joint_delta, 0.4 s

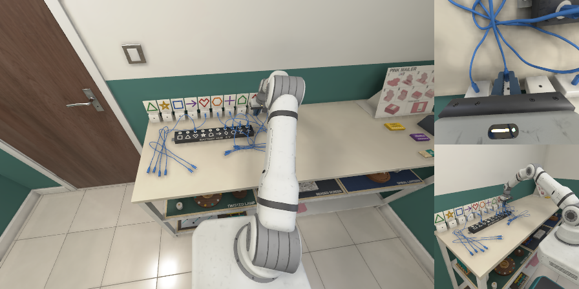R joints 15 55 67 6 44 -21, 778 -177 46, 26 1 -97, -3 100 0, 10. Torso joints 519. Base. Camera 1 143 687, 64 -6 -76, -9 -100 0

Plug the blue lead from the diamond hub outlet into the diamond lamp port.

R496522453497524506490 B500500500
